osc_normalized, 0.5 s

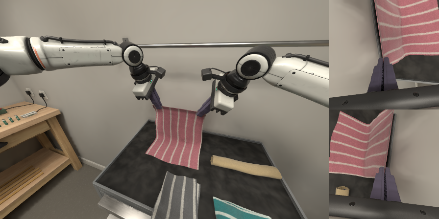R 596 -19 1165, 46 34 -82, 88 -6 47, 2. L 610 174 1168, 46 -18 -87, -88 7 -47, 2. Base. Head 15 28. Camera 158 24 1400, 85 23 -47, 26 -97 0

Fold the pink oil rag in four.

[0.035, 0.000, -0.279, -0.004, -0.006, -0.010, 0.95, 0.038, -0.004, -0.282, -0.001, -0.004, -0.003, 0.95, 0.000, 0.000, 0.000, 0.000, 0.000]
